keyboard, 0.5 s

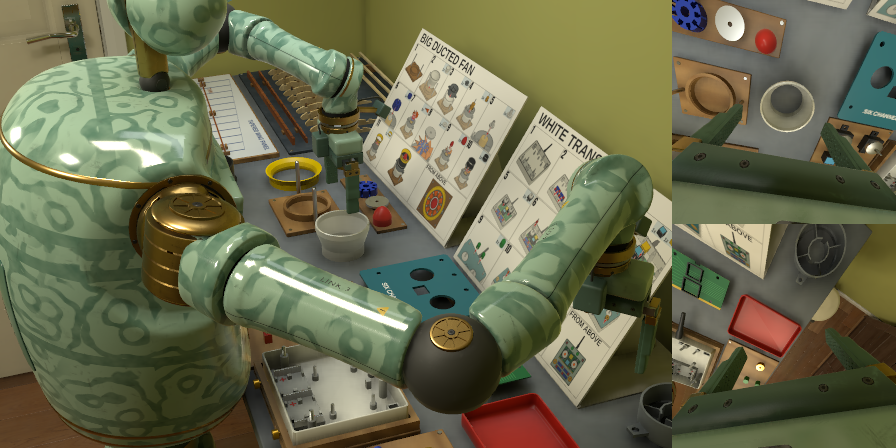R 280 681 886, 0 100 -1, 87 0 -49, 110. L -15 741 1427, 0 100 0, 30 0 -96, 110. Base. Camera 859, -2 49 87, 100 3 0

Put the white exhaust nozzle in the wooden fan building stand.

B 5 -9 0.2
